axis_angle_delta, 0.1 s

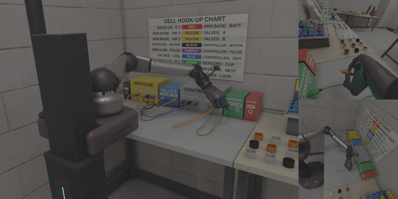R 613 -280 97, 36 -28 -89, -62 -79 -1, 2, tips 18 34 106, 18 56 108, 7 45 62, -10 43 55, -22 42 50. Base. Camera -543 -619 509, 79 54 -29, 56 -83 -4

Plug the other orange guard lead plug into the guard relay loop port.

position: 3.1 -6.3 -0.8; rotation: -0.01 -0.02 1.00 21.0; gripper: 0.0; thumb: 0.3 1.9 -1.2; index: 0.4 -1.9 -1.3; middle: 0.0 0.0 0.0; ring: 0.0 0.0 0.0; little: 0.0 0.0 0.0
